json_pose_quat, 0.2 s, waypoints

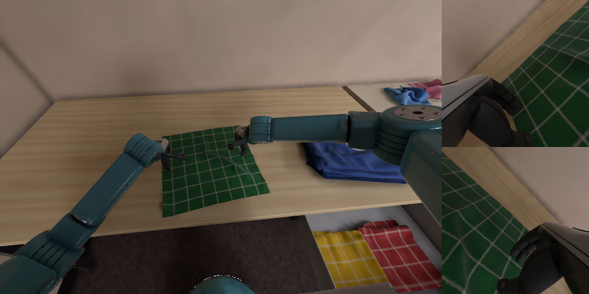R 590 -131 820, 2 0 -100, 100 6 2, 42, tips 15 19 124, 21 76 125, 4 75 126. L 555 154 818, 2 1 -100, -99 -12 -2, 42, tips 15 -18 124, 21 -76 125, 4 -76 125. Base. Head -6 49. Camera 158 -8 1329, 66 -7 -75, -10 -99 0
{"right": {"position": [0.590, -0.131, 0.820], "rotation": [0.006, 0.685, 0.729, 0.007], "gripper": 0.042, "thumb": [0.015, 0.019, 0.124], "index": [0.021, 0.076, 0.125], "middle": [0.004, 0.075, 0.126]}, "left": {"position": [0.555, 0.154, 0.818], "rotation": [0.010, -0.749, 0.662, -0.007], "gripper": 0.042, "thumb": [0.015, -0.018, 0.124], "index": [0.021, -0.076, 0.125], "middle": [0.004, -0.076, 0.125]}, "base": [0.000, 0.000, 0.000], "head": [-0.100, 0.849]}

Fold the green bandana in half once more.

{"right": {"position": [0.594, -0.130, 0.817], "rotation": [0.004, 0.685, 0.729, 0.004], "middle": [0.004, 0.075, 0.125]}, "left": {"position": [0.557, 0.154, 0.816], "rotation": [0.011, -0.749, 0.662, -0.009]}}
